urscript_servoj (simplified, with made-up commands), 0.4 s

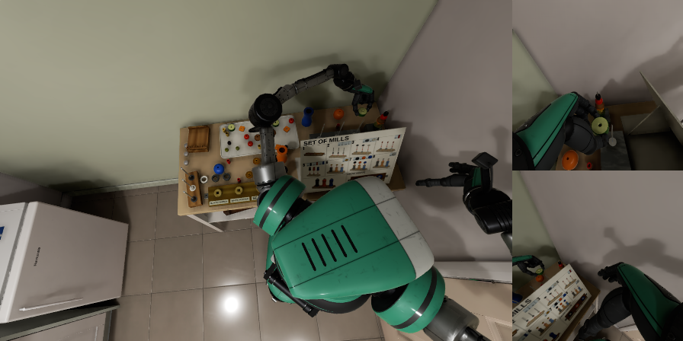R joints 23 133 38 129 130 -65 99, 328 -108 439, 16 52 -84, 87 -47 -13, 96, tips 15 -12 123, 21 106 124, 4 106 125, -13 107 122, -28 104 102. L joints -57 136 53 75 152 -51 -18, 585 166 215, -26 -38 -88, -84 55 1, 18, tips 16 -24 125, 15 -70 125, 6 -44 67, -10 -42 60, -22 -40 54. Torso joints 275. Base. Camera -104 110 1070, 24 28 -93, 59 -80 -9
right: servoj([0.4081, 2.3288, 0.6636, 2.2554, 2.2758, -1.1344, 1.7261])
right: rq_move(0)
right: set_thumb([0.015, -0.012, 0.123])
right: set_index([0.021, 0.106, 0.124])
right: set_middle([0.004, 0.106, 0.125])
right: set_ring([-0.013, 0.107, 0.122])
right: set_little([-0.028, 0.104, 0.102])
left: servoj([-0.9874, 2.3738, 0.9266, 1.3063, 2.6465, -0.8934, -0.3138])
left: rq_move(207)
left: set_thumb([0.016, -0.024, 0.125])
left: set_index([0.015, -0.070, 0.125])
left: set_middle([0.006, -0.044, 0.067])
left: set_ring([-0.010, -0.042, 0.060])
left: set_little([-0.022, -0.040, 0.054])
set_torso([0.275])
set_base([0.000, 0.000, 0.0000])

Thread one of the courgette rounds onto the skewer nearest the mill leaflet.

right: servoj([0.4062, 2.3310, 0.6646, 2.2544, 2.2761, -1.1333, 1.7263])
left: servoj([-0.9542, 2.3704, 0.9069, 1.4088, 2.6151, -0.8189, -0.2528])
left: rq_move(246)
left: set_thumb([0.017, -0.031, 0.124])
left: set_index([0.016, -0.063, 0.124])
left: set_middle([0.006, -0.045, 0.066])
left: set_ring([-0.011, -0.042, 0.058])
left: set_little([-0.022, -0.041, 0.053])
set_base([0.000, 0.000, 0.0004])
